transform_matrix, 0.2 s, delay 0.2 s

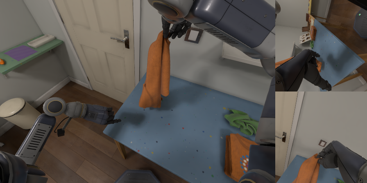R 515 -78 1287, 42 4 -91, 79 -51 34, 0, tips 13 41 125, 23 52 126, 3 47 125, -12 47 122, -28 49 109. L 391 154 934, 58 -27 -77, 43 90 1, 71, tips 15 12 123, 16 -105 124, 6 -43 74, -10 -40 67, -21 -38 62. Base. Camera 110 4 1460, 64 2 -77, 4 -100 0
right matrix: 0.444 0.793 0.418 0.515 0.862 -0.505 0.043 -0.078 0.245 0.342 -0.907 1.287; gripper: 0.000; thumb: 0.013 0.041 0.125; index: 0.023 0.052 0.126; middle: 0.003 0.047 0.125; ring: -0.012 0.047 0.122; little: -0.028 0.049 0.109
left matrix: -0.690 0.430 0.583 0.391 0.332 0.903 -0.273 0.154 -0.644 0.005 -0.765 0.934; gripper: 0.071; thumb: 0.015 0.012 0.123; index: 0.016 -0.105 0.124; middle: 0.006 -0.043 0.074; ring: -0.010 -0.040 0.067; little: -0.021 -0.038 0.062
base: 0.000 0.000 0.000

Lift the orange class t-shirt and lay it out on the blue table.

right matrix: 0.444 0.792 0.418 0.515 0.862 -0.506 0.043 -0.078 0.246 0.341 -0.907 1.287; thumb: 0.020 0.079 0.104; index: 0.018 0.029 0.116; middle: 0.005 0.038 0.120; little: -0.028 0.050 0.109
left matrix: -0.635 0.430 0.642 0.401 0.302 0.903 -0.306 0.115 -0.711 0.000 -0.703 0.953; gripper: 0.072; thumb: 0.015 0.011 0.123; index: 0.015 -0.106 0.124; middle: 0.007 -0.044 0.074; little: -0.021 -0.038 0.061
